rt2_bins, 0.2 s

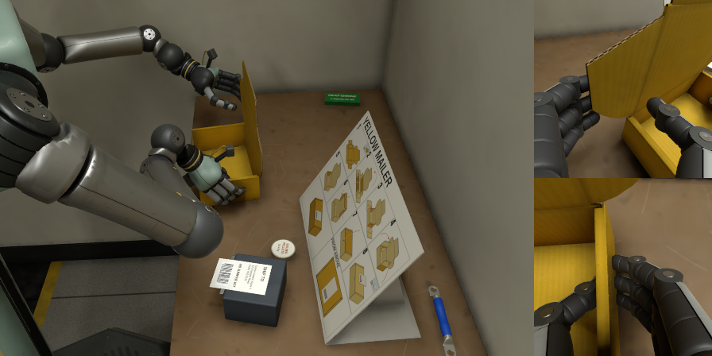R 487 12 39, 57 -19 -80, -29 -96 2, 3, tips 0 -25 143, 23 -4 144, 0 -4 144, -23 -4 144. L 618 259 138, 52 -79 -34, -82 -56 5, 50, tips 0 35 145, 23 -33 147, 0 -33 147, -23 -33 146. Base. Camera 124 -895 942, 34 67 -66, 89 -46 -2

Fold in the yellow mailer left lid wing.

0 128 128 128 128 128 128 255 128 128 128 128 128 128 128 128 128 128 128 128 110 126 129 130 130 143 152 128 128 128 128 128 128 128 128 128 128 128 128 128 128 128
